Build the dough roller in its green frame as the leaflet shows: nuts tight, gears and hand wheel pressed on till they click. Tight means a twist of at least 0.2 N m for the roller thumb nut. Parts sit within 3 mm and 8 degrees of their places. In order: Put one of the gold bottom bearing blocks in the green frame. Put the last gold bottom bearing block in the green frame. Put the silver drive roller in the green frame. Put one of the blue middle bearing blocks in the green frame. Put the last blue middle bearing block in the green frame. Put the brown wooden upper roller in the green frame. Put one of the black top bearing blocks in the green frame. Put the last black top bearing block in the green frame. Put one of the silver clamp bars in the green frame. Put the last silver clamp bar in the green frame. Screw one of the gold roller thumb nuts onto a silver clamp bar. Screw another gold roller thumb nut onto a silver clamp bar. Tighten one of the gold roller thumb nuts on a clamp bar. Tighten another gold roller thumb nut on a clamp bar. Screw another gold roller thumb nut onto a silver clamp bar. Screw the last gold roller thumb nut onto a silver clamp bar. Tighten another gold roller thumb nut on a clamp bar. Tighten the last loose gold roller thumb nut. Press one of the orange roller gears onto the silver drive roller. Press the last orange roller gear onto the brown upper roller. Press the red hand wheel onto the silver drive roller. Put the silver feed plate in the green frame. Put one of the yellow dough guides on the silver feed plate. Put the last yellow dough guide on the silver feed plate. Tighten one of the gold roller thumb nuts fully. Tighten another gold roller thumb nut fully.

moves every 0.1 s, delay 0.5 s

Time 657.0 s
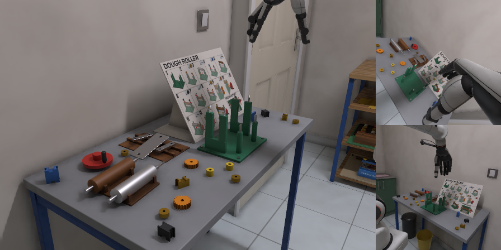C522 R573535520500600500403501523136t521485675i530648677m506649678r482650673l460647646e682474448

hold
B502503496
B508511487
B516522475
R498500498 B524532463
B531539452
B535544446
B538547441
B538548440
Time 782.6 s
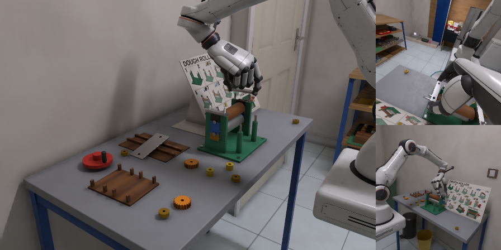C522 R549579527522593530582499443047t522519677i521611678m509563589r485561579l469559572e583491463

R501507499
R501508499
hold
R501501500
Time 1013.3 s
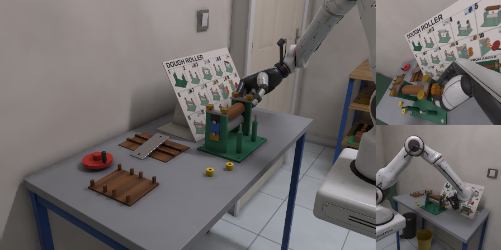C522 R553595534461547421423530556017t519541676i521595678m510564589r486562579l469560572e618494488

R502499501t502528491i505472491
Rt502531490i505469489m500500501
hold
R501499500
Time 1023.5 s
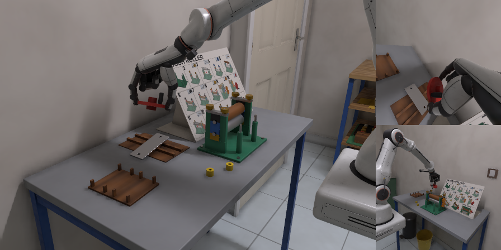C522 R477581500489599511402487515054t521516677i521618678m509564590r486560580l469559573e599479446

R547488533489497508500
R547490532489497507500
R547490533489497506500
R547490533488497506500
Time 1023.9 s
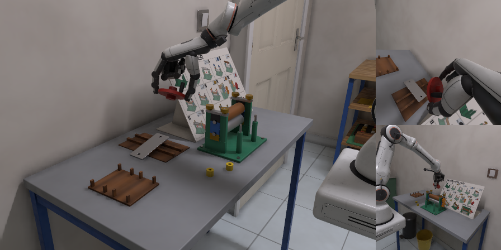C522 R494576511478598498403479515054t521516677i521618678m509564590r486560580l469559573e608477448

R547493532488498507500
R548500531487498508500
R548508529486499509500
R547520526485501510500
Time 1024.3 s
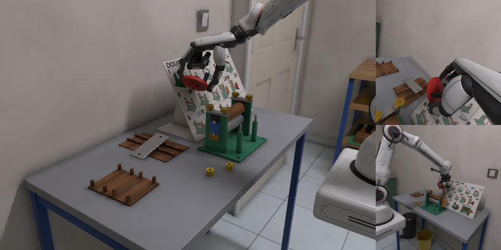C522 R513570524466593483406469514054t521516677i521618678m509564590r486560580l469559573e613477455

R545530522484502510500
R540539516484503510500
R535544512484503509500
R533549509484504509500
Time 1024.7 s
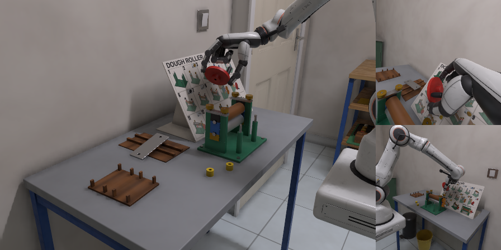C522 R533569537455583467411459519054t521515677i521618678m509564590r486560580l469559573e616482469

R531549507485505509500
R529547506486505508500
R523540503488504507500
R511525496493502504500
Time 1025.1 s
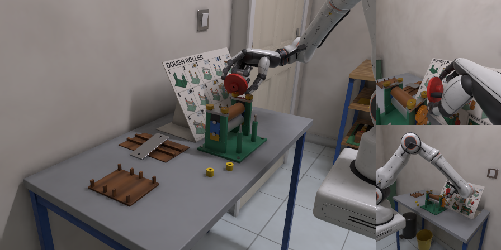C522 R549584544441565453419451533054t521515677i521618678m509564590r486560580l469559573e621494489

R501512492497501501500
R498504492499500500500
hold
R500500498
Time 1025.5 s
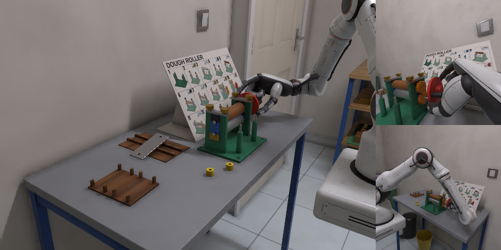C522 R561602546429546446429449549054t521515677i521618678m509564590r486560580l469559573e628512505

hold
hold
hold
hold
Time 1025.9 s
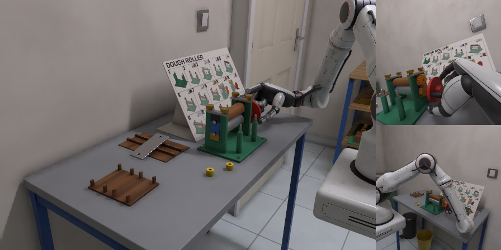C522 R561606544428543445431449551054t521515677i521618678m509564590r486560580l469559573e628515506

hold
R499499498
R499499497
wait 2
R500499498499500501500
R500499497499499501500
R498499495
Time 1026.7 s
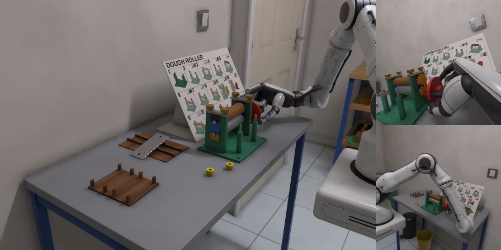C522 R561606544429543445430450551054t521515677i521618678m509564590r486560580l469559573e628514506

R497498494
R496499493
R496499493
R497499495
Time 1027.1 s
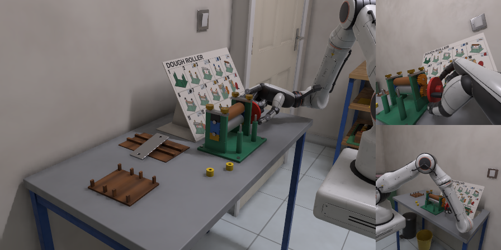C522 R561606543428542444431450551054t521515677i521618678m509564590r486560580l469559573e628515506

hold
hold
hold
R498499494
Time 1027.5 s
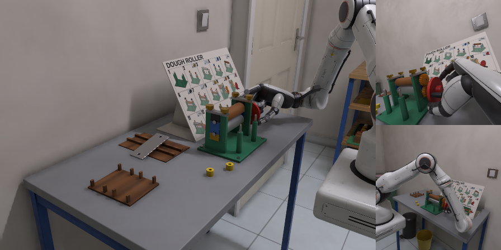C522 R559606541429542444430450551054t521516677i521618678m509564590r486560580l469559573e627514506

R495499490
R494499490
R495499492
R496499493
R496499492
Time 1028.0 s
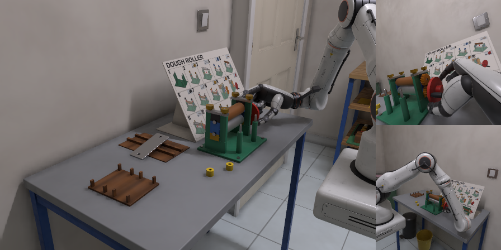C522 R559606540429542444430450551054t521516677i521618678m509564590r486560580l469559573e627513505

hold
hold
R498500496
R500500499
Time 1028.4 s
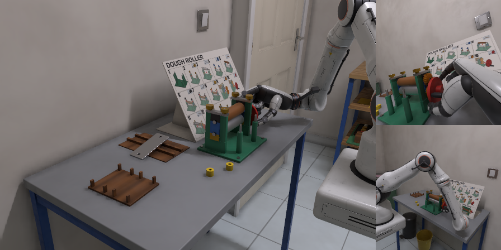C522 R557606537428542444431449551054t520515677i520618678m509564590r486560580l469559573e626512504

R502500502
R504500503
R503499503
R502499501
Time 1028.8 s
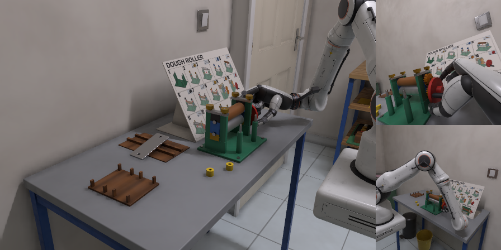C522 R557606537428542445431450552054t519515676i519618678m509564590r486560580l469559573e626511504

hold
hold
R501498499
R500498498
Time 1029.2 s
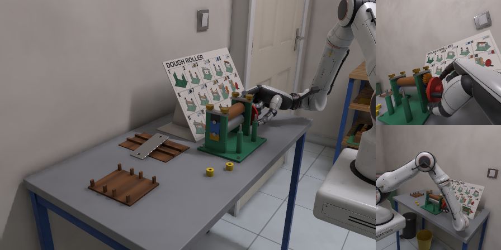C522 R557606538428542444430450551054t522515677i521618678m509564590r486560580l469559573e626512505

R500499497
R499499497t501525497i503475497
R499499497t501508500i501491500
R499499497t500499500i500501500
Ri500501500
Rt501499500i500502500
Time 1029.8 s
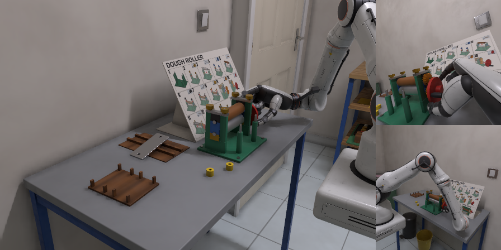C522 R557606538428542444431449551054t521515677i520618678m509564590r486560580l469559573e626512505

Rt501498500i500502500
Rt501494500i500505500m500499502r500499502l500499502
Rt500492500i500507500m500499508r500498506l500500504
Rt500494500i501504500m500499508r500499505l500499505
Rt500498500m500500509r500498509l502496505
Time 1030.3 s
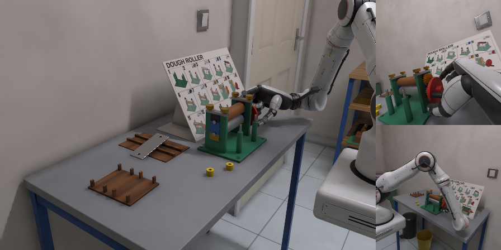C522 R557606537429542444430450551059t521512677i520621678m509564590r486560580l469559573e626512505

R502499501m500500508l502497505
R505499506r500499506l501499505
R510499513m500500504l500501504
R514499520r500500502l500500503
R517497524
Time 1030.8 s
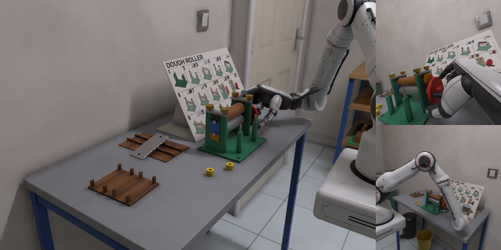C522 R557606537429542444430450551068t521505677i521627678m509562599r486558587l469557578e626512505

R518494524
R514490519
R508487510
R502488503
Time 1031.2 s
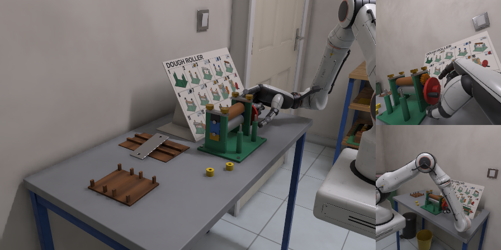C522 R560606543429542444430450551068t521506677i521627678m509562605r486557593l470556584e628515506

R500493499500500500500
hold
hold
R500499499
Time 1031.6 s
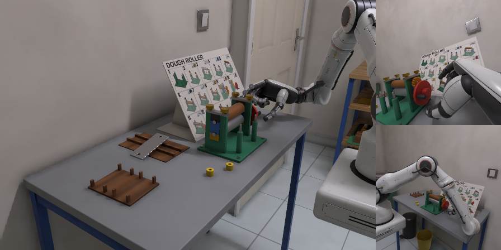C522 R567602551429542444430450551068t521506677i521627678m509562605r486557593l470555584e631517508

Ri500501500
Rt500496501i503506501m499501512
Rt500488500i507512501m498516545
Rt500483499i508518499m499546565
Rt500484498i509511499m501574553
Ri506508499m502566525
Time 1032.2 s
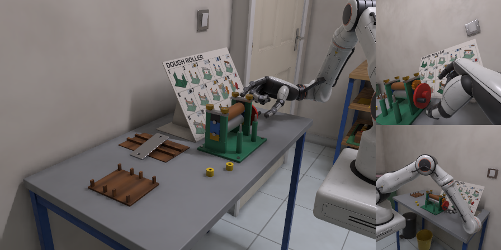C522 R567601551429542444430450551068t521506677i521627678m509562605r486557593l470555584e631516507

Rm502540504
Rm501517500
Ri500501500
R498496496500501499500m500502500
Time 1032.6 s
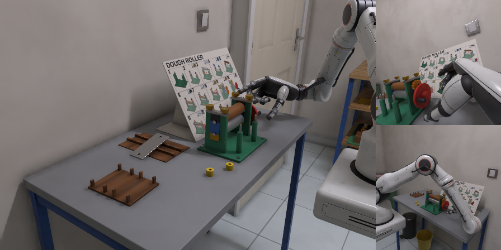C522 R567601551429542444430450551117t521488676i530645678m507608673r486557593l470555584e631516507

R493490491499503496500
R487481485499506493500
R482474479498508491500
R480469476498510489500
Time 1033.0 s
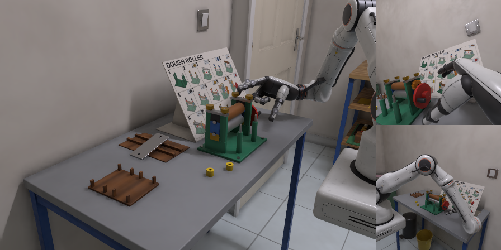C522 R567601551429542444430450551136t521484675i534649677m509649678r486557593l470555584e631516507

R479469475498510489500
R478469475498510489500
R477469475498510489500
R477469476498510489500
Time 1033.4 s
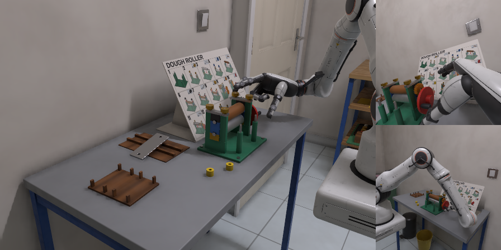C522 R561594546428546448431458558136t521484675i534649677m509649678r486557593l470555584e628503497

R476471475498510488500
R473472474498510488500
R469473474498511487500
R468478476498512487500
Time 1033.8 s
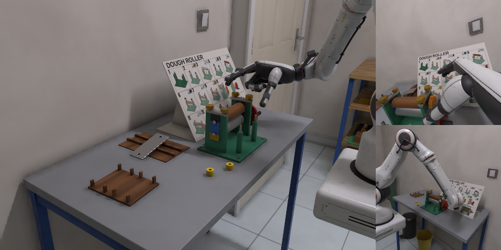C522 R551582536430556457435472570136t521484675i534649677m509649678r486557593l470555584e624483473

R468481477499511488500
R472486481499510490500
R476490486499508492500
R477493487499507493500
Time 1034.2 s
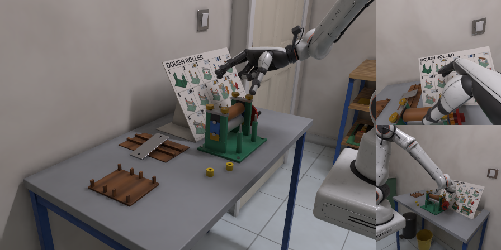C522 R540571526435567465443487581136t521484675i534649677m509649678r486557593l470555584e623474444

R478494488500507494500
R480495489500507495500
R483496491499506495500
R484497492499505495500
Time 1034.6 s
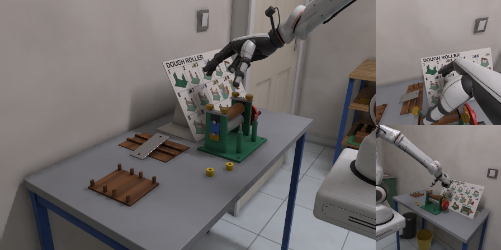C522 R527565518442576472455498589136t521484675i534649677m509649678r486557593l470555584e628473428

R483497492499505495500
R483497491499505496500
R482496491499505496500
R482497490499505495500
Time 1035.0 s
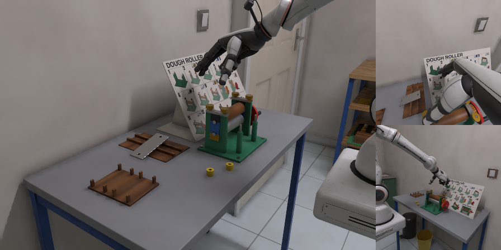C522 R519564514446581477464503593136t521484675i534649677m509649678r486557593l470555584e630473427

R482497490499506494500
R482497491499506494500
R479497490499507494500
R471499486498509492500
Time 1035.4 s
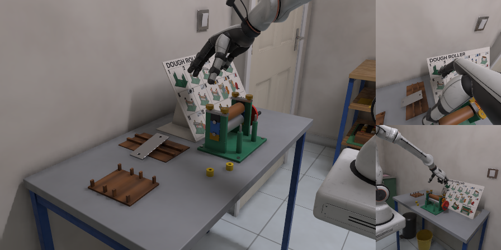C522 R511563510450584479471507596136t521484675i534649677m509649678r486557593l470555584e629473429

R464500483498512489500
R463506483498514488500
R465512484499514488500
R470521487499514489500
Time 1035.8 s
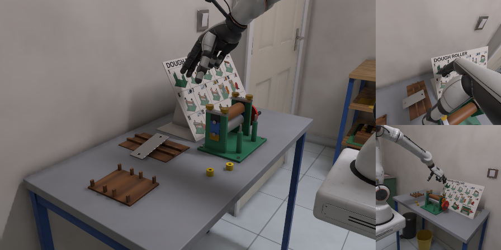C522 R503562506456588482482510598136t521484675i534649677m509649678r486557593l470555584e624473432

R474528489500514489500
R480537492500514489500
R483543495501515490500
R486547497502515490500
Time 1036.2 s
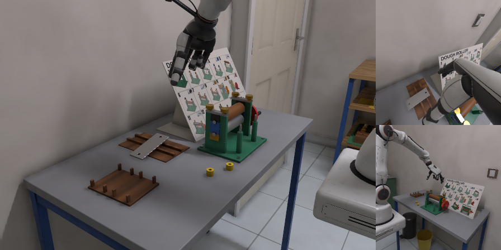C522 R488565500469594488504514599136t521484675i534649677m509649678r486557593l470555584e606476439

R488550497502515490500
R489550498502515491500
R490545499502514492500
R493534499501510494500
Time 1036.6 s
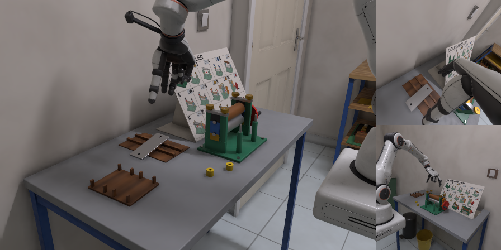C522 R479580497483598495528510595136t521484675i534649677m509649678r486557593l470555584e582486442

R496522500501506496500
R499510500500503498500
R500504500
hold
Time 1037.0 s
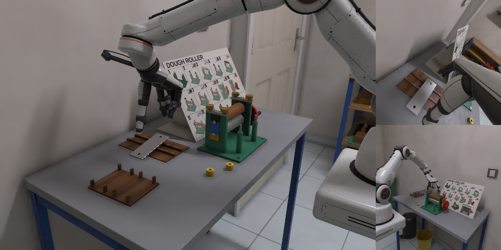C522 R474601496497600500551501586136t521484675i534649677m509649678r486557593l470555584e560504445

R501499501500500500500
hold
hold
hold
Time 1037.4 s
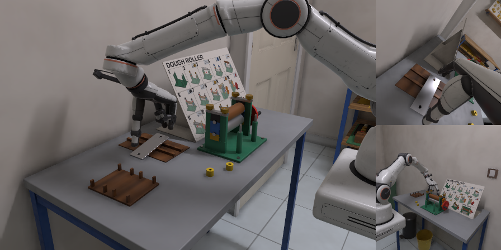C522 R473607496501600501556498583136t521484675i534649677m509649678r486557593l470555584e554512445

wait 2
R503499501
hold
R502499501
hold
